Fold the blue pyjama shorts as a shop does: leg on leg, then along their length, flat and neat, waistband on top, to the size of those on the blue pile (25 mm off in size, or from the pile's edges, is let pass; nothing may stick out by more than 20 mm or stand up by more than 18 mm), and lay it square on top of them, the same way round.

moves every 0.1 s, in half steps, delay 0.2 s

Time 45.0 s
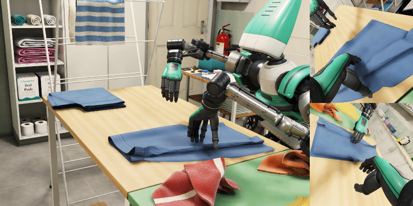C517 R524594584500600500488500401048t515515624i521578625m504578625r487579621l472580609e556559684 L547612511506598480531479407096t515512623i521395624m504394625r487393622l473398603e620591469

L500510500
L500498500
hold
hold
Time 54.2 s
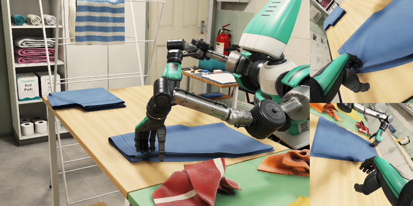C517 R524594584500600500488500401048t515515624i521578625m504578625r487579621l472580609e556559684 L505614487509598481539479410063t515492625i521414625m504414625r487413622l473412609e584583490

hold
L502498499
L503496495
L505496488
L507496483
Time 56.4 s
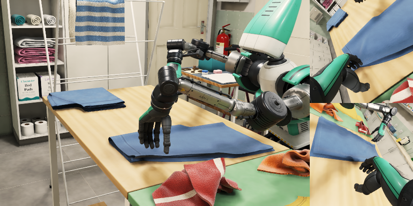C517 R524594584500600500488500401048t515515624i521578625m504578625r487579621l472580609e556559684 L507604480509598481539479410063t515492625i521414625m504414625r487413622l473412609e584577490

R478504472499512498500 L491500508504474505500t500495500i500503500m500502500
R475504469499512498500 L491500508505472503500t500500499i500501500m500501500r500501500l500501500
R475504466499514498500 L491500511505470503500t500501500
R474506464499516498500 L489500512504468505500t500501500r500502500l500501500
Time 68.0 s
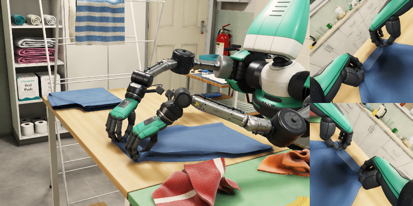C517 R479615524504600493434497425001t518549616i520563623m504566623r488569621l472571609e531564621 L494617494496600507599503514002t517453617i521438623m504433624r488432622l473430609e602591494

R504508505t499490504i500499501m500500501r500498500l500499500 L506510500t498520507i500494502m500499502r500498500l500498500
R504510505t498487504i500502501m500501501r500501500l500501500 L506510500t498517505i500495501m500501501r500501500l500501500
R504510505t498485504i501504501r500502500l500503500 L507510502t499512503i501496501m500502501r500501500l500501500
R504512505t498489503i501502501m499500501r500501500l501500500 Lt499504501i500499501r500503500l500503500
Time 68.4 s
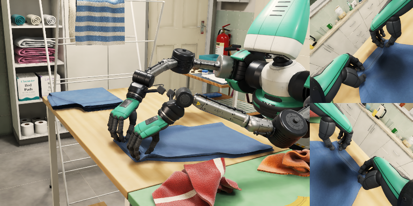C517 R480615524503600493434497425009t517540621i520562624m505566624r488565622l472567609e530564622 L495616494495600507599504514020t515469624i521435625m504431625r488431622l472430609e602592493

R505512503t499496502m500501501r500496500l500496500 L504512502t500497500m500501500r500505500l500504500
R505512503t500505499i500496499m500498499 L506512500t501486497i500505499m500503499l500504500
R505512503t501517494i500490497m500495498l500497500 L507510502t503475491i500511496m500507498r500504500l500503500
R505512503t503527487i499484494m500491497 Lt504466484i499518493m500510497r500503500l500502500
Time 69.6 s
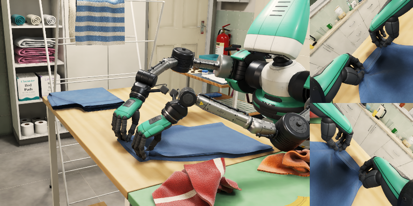C517 R482615525503600493434496425000t516549619i521561624m504559623r488559622l472560609e530563625 L498617496495600507599504515000t516453620i521439624m504439624r487441622l472440609e604594492

R503512503t503520488i499481492m500493498r500498500l500498500 Li500519493r500502499l500501500
Lt504477487m501508497
Ri499480493 Li500520492m500509497r500502500l500502500
Rr500499500 Lr500502500
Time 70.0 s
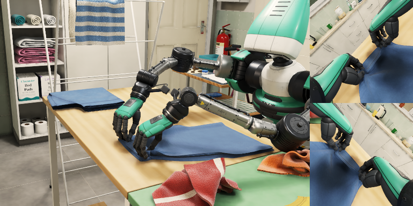C517 R483615525503600492434496425000t516549619i520561625m504558623r488557622l472558609e530563625 L498616497495600507599504515000t517453620i521440625m504440624r487442621l472441609e605594491

Lt503476487
Rt504522488i501480492m501493498r500498500l500499500
Lr500501500
Ri500479492 Li497520492
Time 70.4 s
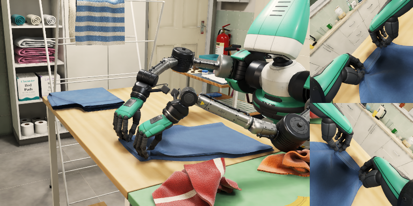C517 R483615525503600492434496425000t516549619i520560625m504558623r487556622l472558609e530563625 L498616497495600507599504514000t517452620i523440625m504440624r487444622l472442609e605594491

Rm500493497l501499500 Lr500501500l500501500
R503510500t502523487r500499500
R503502500l500499500 L500502497t503476486i498521492r500501500
R503492500i496479491r500499500l500499500 L503492497500498497500
R504482502t502524486m501493498r500499500l500499500 L503482497m501509496r500501500
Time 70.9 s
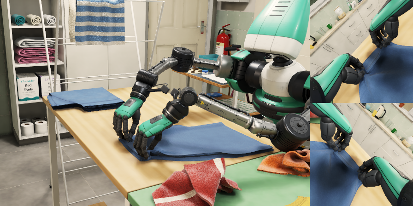C517 R482615526503600493434497425000t518549620i524560626m504556623r488555622l473556609e530563626 L498616497496600507599503514000t516452620i522439625m503440624r487444622l472443609e605594491

R504474502l500499500 L504472499i499521491r500501500
R504468505i496478491r500499500 L505468503499500498500m501509496r500501500l500501500
R504468505i496477491r500499500l500499500 L507468505
R505468506 L508468503
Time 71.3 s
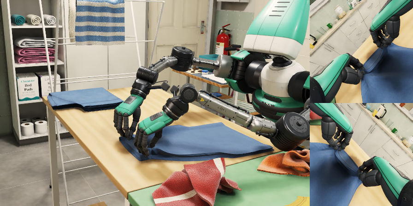C517 R483611526504600494434498425000t518550620i524560626m504555624r487554622l472555609e530561626 L499612496497600507599502515000t517452621i523440626m504440625r487445622l472443609e604591491

R508470506502500499500t501524486m500494497r500499500l500499500 L508470503
R508470506t500524486i489481492m500494497r500498500l500499500 L511470504
R510470505 L511470504
R509474508i491479491m501494497 L511474504
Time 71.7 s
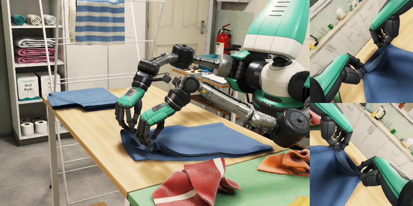C517 R484604527504600494434498425000t520550620i531557626m504554624r487553622l472554609e531558627 L500606497497600506599502515000t517452621i524440626m504440625r487446622l472444609e604589491

R509480508i497476490 L511480504
R505488506 L507488502
hold
R500500500 L500500500
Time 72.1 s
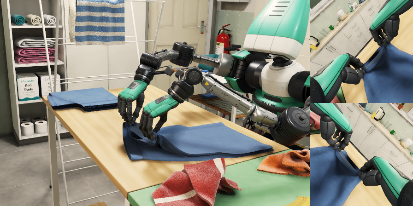C517 R486599528504600494434498425000t519551620i523561627m504554624r487551622l472554609e531557629 L502601498497600506599502515000t517452621i524440626m504440625r487446622l472444609e604588490

Rt499524485m500494497l500499500
hold
Ri492477490
hold
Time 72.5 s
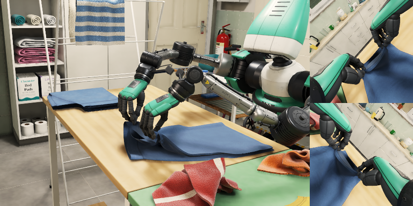C517 R486599528504600494434498425000t521551620i527560627m504552623r488551622l472553609e531557629 L502600498497600506599502515000t517452621i524440626m504440625r487446622l472444609e604588490

R496506498499500498500 L497506500500498500500
R490516495496500495500i493476490e499504493 L492516497502496499500
R485524495496498493500 L486526493502494499500
R482528495495498491500 L485530492502494499500
R485532495494500490500i494476489 L486530493500492497500
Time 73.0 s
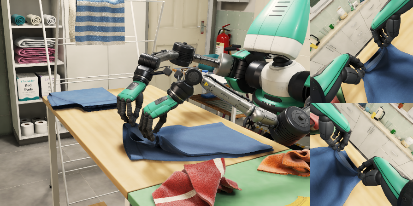C517 R484602528507599492434499425000t520551620i526560627m504551623r488551622l472553609e531558628 L501603497498600507598501518000t517452621i524440626m504440625r487446622l472444609e603588491

R486532496494500490500 L489530494499490498500
R486530496492500491500 L490530495499488498500
R487528498492500491500 L492530494497488500500
R492526499492500491500 L493526495497488500500
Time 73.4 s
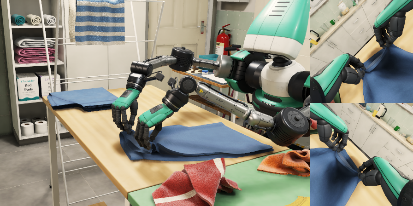C517 R481609526515598487434500424000t519551620i525560627m504551623r488551622l472553609e530564626 L498610496499600507597499525000t517452621i524440625m504440625r487446622l472444609e602590493

R494522500492500491500 L495522497498490501500
R494516500495502494500 L497516500500492500500
hold
hold
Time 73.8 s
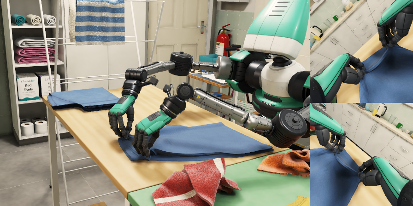C517 R480613526520596482434500425000t519552620i525560627m504552623r488550621l472553609e530568625 L497615495498600506595500532000t517452621i524440625m504440625r487446622l472444609e602591494

hold
L496502495t502478488i496519492l500499500
L495502494499500498500t500492496i496511496m500505498r500497500l500497500
L492502494t498513502i497498499m500496500r500492500l500489500
L492502494t498515504i497499500m500499501r500494500l500494500
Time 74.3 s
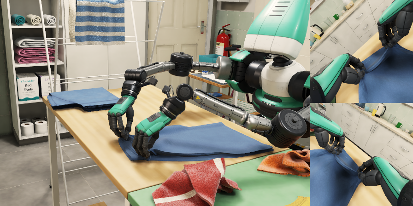C517 R480613525520596482434500425000t519552620i525560627m504552623r488551622l472553609e530568625 L497615495498600506595500532000t517452621i524440625m504440625r487446622l472444609e601591494

L492502494t499522504i498493500m500493501r500491500l500492500
L490498495t499515503i499496501m500498501r500496500l501498500
L492498497t499517501i500492500m500493500r500492500l501493500
L492496497t499509500i500499500m500499500r500498500l500498500
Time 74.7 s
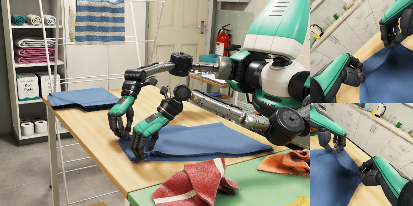C517 R480613525520596482434500425000t519552620i525560627m504552623r488551622l472553609e530568625 L495616494499600505595499532018t515470624i521437625m504436626r487437622l472435609e600590496

L495494497t500511499i500494500m500494500r500494500l500493500
L499492498t500505499i500498500m500498500r500498500l500498500
L504492502t500502500i500493500m500493500r500493500l500493500
L505492503t500497500i500496500m500496500r500496500l500496500
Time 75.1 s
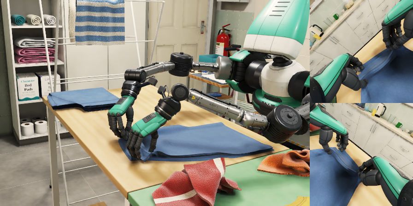C517 R480613526520596482434500425000t519552620i525560627m504552623r488551622l472553609e530568625 L493615493499600505595499532036t515483624i521431625m504431626r487431622l472429609e599588497

L508496503t500502500i500491500m500491500r500491500l500491500
L508498503t500499500i500497500m500497500r500497500l500497500
L508500503t500505500i500493500m500493500r500493500l500493500
L508502506t500510500i500490500m500490500r500490500l500490500
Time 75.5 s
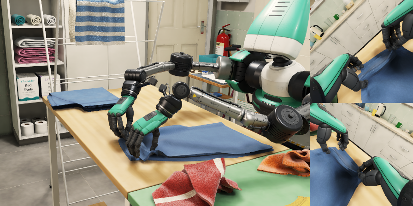C517 R480613526520596482434500425000t519552620i525560627m504552623r488551622l472553609e530568625 L495614494499600505595500532044t515483624i521424626m504424626r487423622l472421610e600589495

Lt500516500i500485500m500485500r500485500l500486498
L504504502t500516500
Lt500512499
Lt500505500
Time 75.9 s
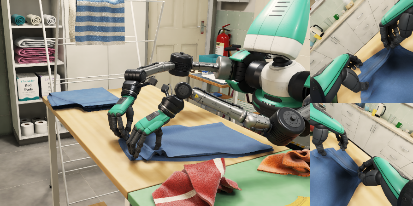C517 R480613526520596482434500425000t519552620i525560627m504552623r488551622l472553609e530568625 L496614494499600505595500532068t515494625i521411626m504411626r487411622l472409608e601590495

Lt500501500
Lt500498501
L498498501t500495500i500502500m500501499r500504500l500503501
R500502500 L501492504500500497500t500488501i500505501m500503500r500505500l500504502
R499502498 L502486509501500492500t500482500i500508500m500504499
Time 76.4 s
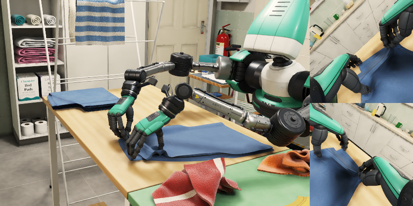C517 R480613526520596482434500425000t519552620i525560627m504552623r488551622l472553609e530568625 L496614494499600505595499532078t515501625i521408626m504408626r487407622l472406608e601590495

R496502495 L504484510502500487500t500502500i500498500m500499500r500497500l500497499
R496502495 L504488510504500486500t500508499m500497500
R495502497 L502494506504500486500
R493500495 L502500506504502486500
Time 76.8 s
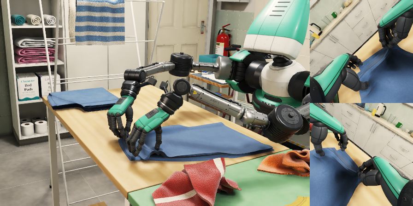C517 R479613525521596482434500425000t519552620i525560627m504551623r488551622l472553609e530568624 L497612496505600506594493532065t515491625i521411626m504410625r487410622l473409609e598586497

R493500495 L501508504504500489500
R495500497 L501516502502500490500
R497500497499500498500 L501512502
hold
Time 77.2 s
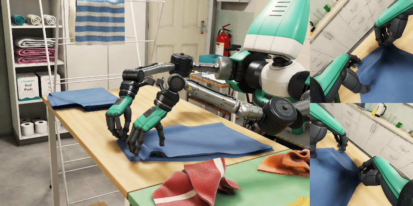C517 R478613524521596482434500425000t519551620i525560627m504551623r488551622l472553609e530569622 L498613497515599509593483532075t515499624i521408626m504408625r487408622l472406607e595583501

R500500500
hold
L502500499502500499500
L500502497
L500502497502500499500
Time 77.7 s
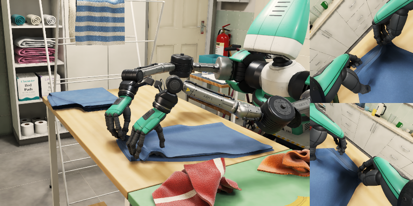C517 R478613524521596482434500425000t519551620i525560627m504551623r488551622l472553609e530569622 L498614497516598509593482531076t515499624i521408626m504408625r487408622l472406607e595583501

L502504499
hold
L500504500
hold
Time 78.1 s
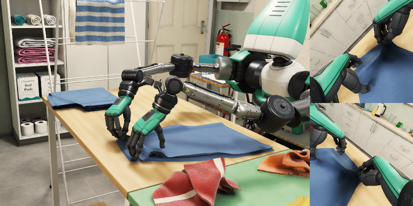C517 R478613524521596482434500425000t519551620i525560627m504551623r488551622l472553609e530569622 L498614497517598510593481531076t515499624i521408626m504408625r487408622l472406607e595583502

L501504502
L502502499i500500499
L502502496
L501502492
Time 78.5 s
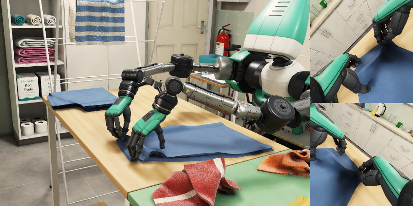C517 R478613524521596482434500425000t519551620i525560627m504551623r488551622l472553609e530569622 L498615497517598510593481531076t515499624i521408626m504407625r487408622l472406607e595583501

L501502489
L502502487i501500500
L502502487
L501502489
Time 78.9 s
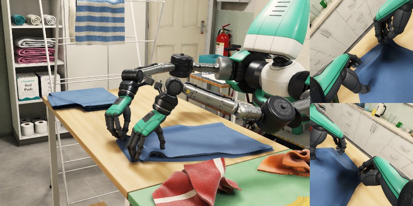C517 R478613524521596482434500425000t519552620i525560627m504551623r488551622l472553609e530569622 L498615496517598510593481531076t515499624i521408625m504408625r487408622l472406607e595583501

L501502489i500500501
L501502489
L502504487m499498500
L502504487i499500500
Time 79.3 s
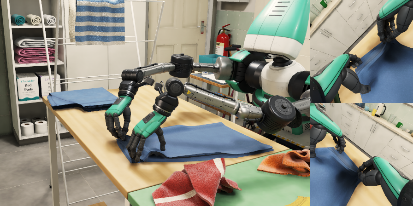C517 R478613524521596482434500425000t519552620i525560627m504551623r488551622l472553609e530569622 L499615493517598510593481531075t515499624i522408625m505409625r487408622l472406607e595582501

L501504489m499498501
L501504489
Lm499497501
L502504496i499499500
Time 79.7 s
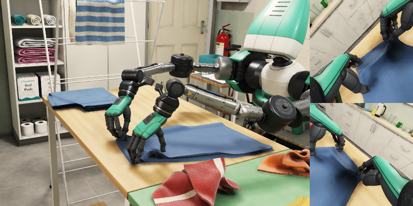C517 R478613524521596482434500425000t519552620i525560627m504552623r488551622l472553609e530569622 L499615491517598510593481531075t515499624i521408626m505409625r487408622l472406607e595582500

hold
Lm498496500
hold
Lm498496500
L502496499m499496500
L500486500500498497500
L501480507m499497500
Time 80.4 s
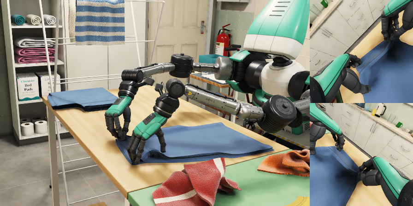C517 R478613524521596482434500425000t519552620i525560627m504552623r488551622l472553609e530569622 L499615491517598510593481531076t515499624i520407626m504408625r487408622l472406607e595582500

L502476517i501500500m500501500
L507484523m501502500
L510494523m501503500
L508510515
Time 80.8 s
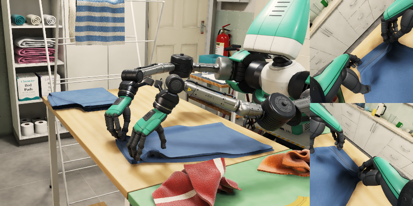C517 R478613524521596482434500425000t519552620i525560627m504552623r488551622l472553609e530569622 L499611493518598510593480532077t515499624i521407626m503405625r487408622l472406607e595581501

L505516509
L503518503
L501514502
L500510500
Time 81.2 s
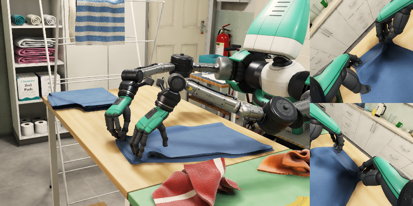C517 R478613524521596482434500425000t519552620i525560627m504552623r488551622l472553609e530569622 L501613496518598510593480532076t515499624i521407626m504407625r487408622l472406607e596584499

L500506500
L497506497
L493506495
L489504494i500500499m500499500
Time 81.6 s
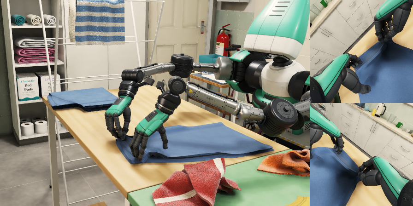C517 R478613524521596482434500425000t519552620i525560627m504552623r488551622l472553609e530569622 L500614496517598510593481532076t515499624i521407626m504408625r487408622l472406607e596584500

L488504492m500498500
L488504492m500497500
L488504492i499498500
L489504494m500496500
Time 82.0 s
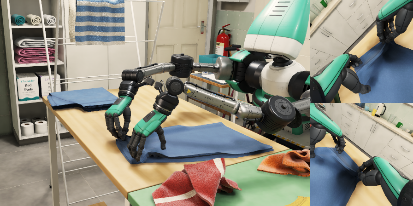C517 R478613524521596482434500425000t519552620i525560627m504552623r488551622l472553609e530569622 L498614494517598510593480532074t515499624i521409625m504410625r487408622l472406607e594582502

L489502494i499498500
Li500499500m500495500
L495502497m500495501
hold
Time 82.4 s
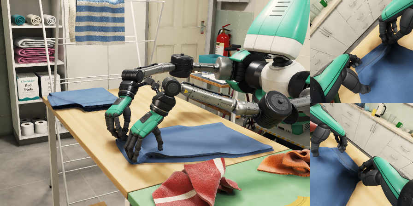C517 R478613524521596482434500425000t519552620i525560627m504552623r488551622l472553609e530569622 L496614493517598510593480532076t515499624i520407625m504409625r487408622l472406607e592579505

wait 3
Lm499497500
hold
R503498500501500502500 L500502500498500504500
R505496503 L501504502495498510500
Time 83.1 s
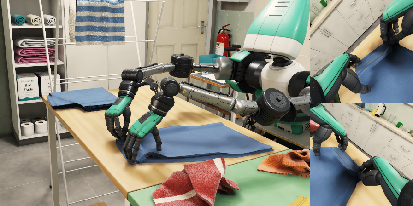C517 R478613524521596482434500425000t519552620i525560627m504552623r488551622l472553609e530569622 L496615493517598510593480532076t515499624i521407625m504407625r487408622l472406607e592578506

R510492505503500503500 L505506503495498515500m500498500
R512490505503500503500 L507504505495500518500
R512490505503500503500 L505504503493500517500i500501500
R511492504503500503500 L505504503495498515500m500499500
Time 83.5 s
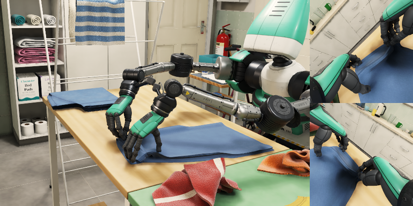C517 R479612525519597483434500425000t519552620i525560627m504552623r488551622l472553609e530567624 L496615493509599507594489533077t515499624i521407625m504406625r487408622l472406607e597587499

R508494503 L504502502496498511500m500501500
Lm500502500
hold
hold
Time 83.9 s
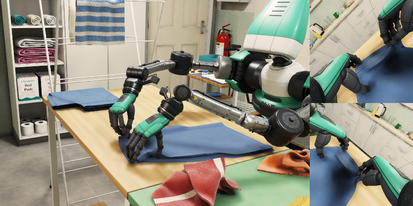C517 R481611526518597484434500425000t519552620i525560627m504552623r488551622l472553609e530566626 L496616493499600503594500534077t515499624i521408625m504406625r487408622l472406607e601592495

L501500502m500501500
L501504502
L500508500
L500510500
L501512502
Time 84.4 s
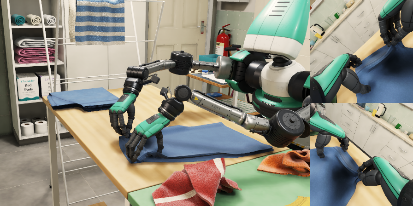C517 R481611526518597484434500425000t519552620i525560627m504552623r488551622l472553609e530566625 L496617494500600503594499534076t515499624i521408625m504407625r487408622l472406607e601592495

hold
L500512500
hold
hold
Li501499501
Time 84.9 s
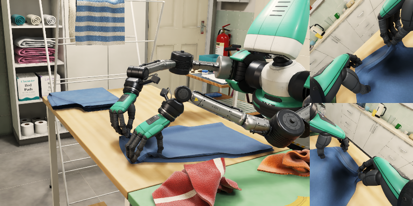C517 R481611526518597484434500425000t519552620i525560627m504552623r488551622l472553609e530566625 L496617494499600503594500534076t515499624i521407626m504407625r487408622l472406607e601592495

Lm500501501
Lt501500501
hold
hold
Lm501501500
Li500500499
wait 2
L504512502i499500500
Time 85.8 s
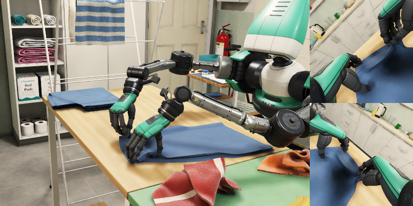C517 R481610526518597484434500425000t519552620i525560627m504552623r488551622l472553609e530566625 L496617494499600503594500534076t515499625i522407625m504407625r487408622l472406607e601592495

L505510503
L505512503t501501499
L505512503
L507512502
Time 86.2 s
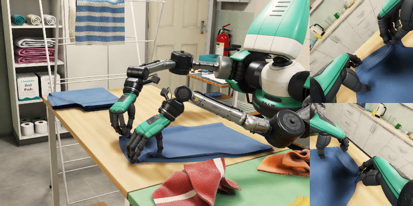C517 R481611526518597484434500425000t519552620i525560627m504552623r488551622l472553609e530566625 L497617494499600503594500534075t515498625i521407625m505407625r487408622l472406607e601592495

L507512502
L507512502t501502500m499502501
L507512505i501501500
L507512505t501503500
